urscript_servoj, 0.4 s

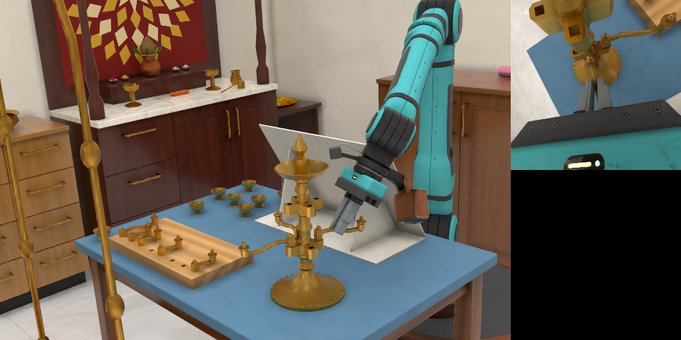R joints -47 -10 123 -34 45 -117, 504 352 133, 57 4 -82, 7 -100 0, 8. Base. Camera 1002 1486 642, -27 -92 -29, -95 30 -7
servoj([-0.8257, -0.1722, 2.1514, -0.5901, 0.7808, -2.0410])
rq_move(236)
set_base([0.000, 0.000, 0.0000])

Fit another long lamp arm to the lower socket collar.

servoj([-0.8149, -0.1639, 2.1361, -0.5327, 0.8022, -2.0941])
rq_move(255)
set_base([0.000, 0.000, -0.0002])
